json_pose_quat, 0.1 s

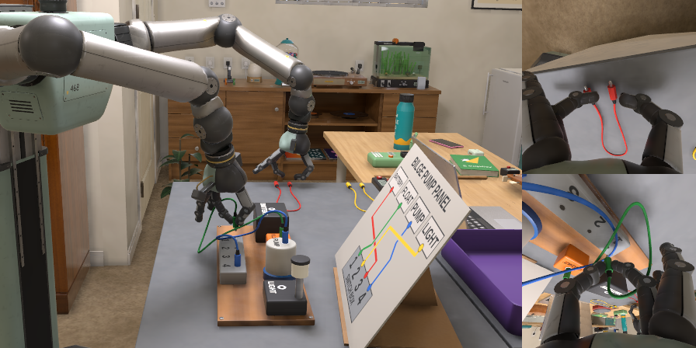R 560 -134 93, 8 33 -94, -97 26 1, 5, tips 0 -13 144, 23 79 145, 0 10 147, -23 78 145. L 546 430 24, -12 -2 -99, 99 9 -12, 26, tips 0 23 128, 23 -101 131, 0 -21 131, -23 -101 131. Base. Camera 953 -1317 551, -26 92 -28, 96 28 3
{"right": {"position": [0.560, -0.134, 0.093], "rotation": [0.137, -0.598, 0.782, 0.109], "gripper": 0.005, "thumb": [0.000, -0.013, 0.144], "index": [0.023, 0.079, 0.145], "middle": [0.000, 0.010, 0.147], "ring": [-0.023, 0.078, 0.145]}, "left": {"position": [0.546, 0.430, 0.024], "rotation": [0.039, -0.673, -0.737, 0.046], "gripper": 0.026, "thumb": [0.000, 0.023, 0.128], "index": [0.023, -0.101, 0.131], "middle": [0.000, -0.021, 0.131], "ring": [-0.023, -0.101, 0.131]}, "base": [0.000, 0.000, 0.000]}

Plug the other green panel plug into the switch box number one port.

{"right": {"position": [0.561, -0.135, 0.092], "gripper": 0.000, "thumb": [0.000, 0.017, 0.126], "middle": [0.000, -0.036, 0.110], "ring": [-0.023, 0.077, 0.146]}, "left": {"position": [0.546, 0.428, 0.025], "thumb": [0.000, 0.023, 0.129], "index": [0.023, -0.103, 0.129], "middle": [0.000, -0.022, 0.131], "ring": [-0.023, -0.103, 0.128]}}
